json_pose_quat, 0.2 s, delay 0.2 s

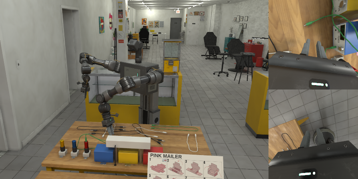R 422 -392 203, 8 -12 -99, -82 -57 0, 23. L 574 229 98, -1 36 -93, 93 35 12, 23. Base. Camera 1532 1475 943, -66 -69 -30, -72 69 0
{"right": {"position": [0.422, -0.392, 0.203], "rotation": [0.033, 0.885, -0.461, 0.062], "gripper": 0.023}, "left": {"position": [0.574, 0.229, 0.098], "rotation": [0.108, -0.552, -0.813, -0.148], "gripper": 0.023}, "base": [0.000, 0.000, 0.000]}

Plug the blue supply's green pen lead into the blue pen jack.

{"right": {"position": [0.421, -0.392, 0.203]}, "left": {"position": [0.548, 0.225, 0.104], "rotation": [0.123, -0.420, -0.892, -0.115]}}
